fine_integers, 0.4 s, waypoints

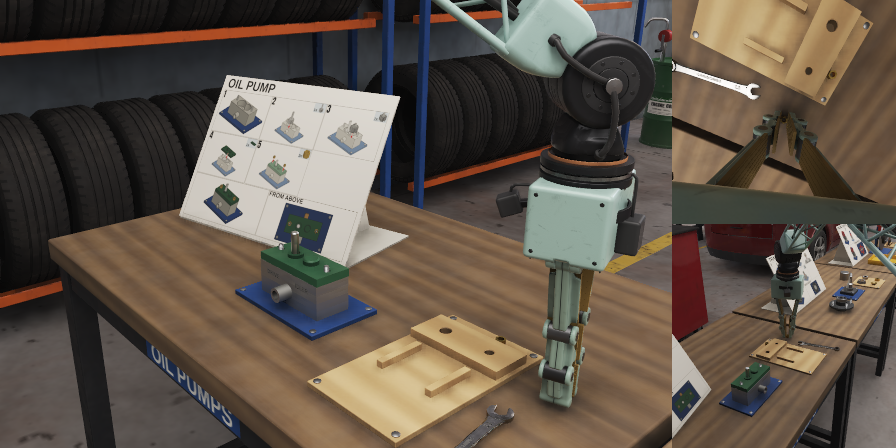R 1051 57 27, 0 0 -100, 44 90 0, 12. Base. Camera 873 -644 467, -10 93 -34, 99 11 -1
105138,5689,2739,7048,30605,-6,1244,0,0,0

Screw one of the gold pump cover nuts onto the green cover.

104991,5780,3184,7048,30606,-7,0,4,-6,1
